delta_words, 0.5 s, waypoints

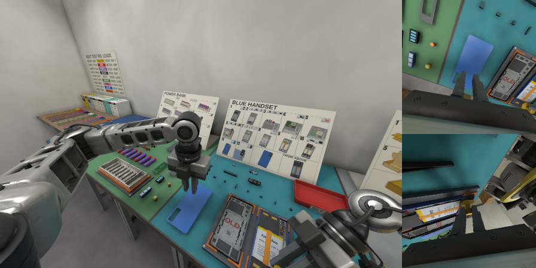R 164 376 118, -71 68 -17, -4 -27 -96, 14. L -33 338 294, 0 100 1, 93 1 -36, 17. Base. Camera 422, 0 46 89, 100 0 0

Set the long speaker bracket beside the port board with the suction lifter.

R left 7 up 3 near 1 tipnear 2 tipright 1 close 14 L right 0 tipaway 0 B500500500
